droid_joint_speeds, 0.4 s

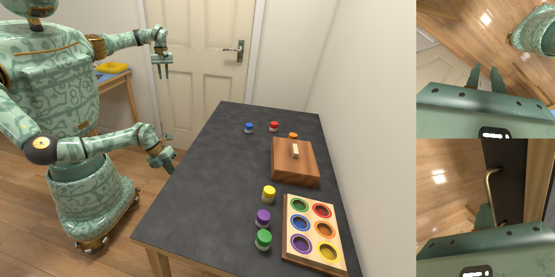R joints 68 14 -75 73 51 -80 -5, 645 -67 713, 53 0 -85, 85 1 53, 0. L joints 96 88 -72 127 139 -123 23, 374 395 950, -1 0 -100, -86 -51 0, 24. Torso joints 229. Base. Camera 954 -589 1298, -26 79 -56, 95 31 1

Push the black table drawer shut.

[0.02, -0.03, 0.01, -0.09, -0.01, 0.08, -0.06, 1.00, 0.00, 0.00, 0.00, 0.00, 0.00, 0.00, 0.00, 0.78, 0.000, 0.000, 0.000, 0.000]
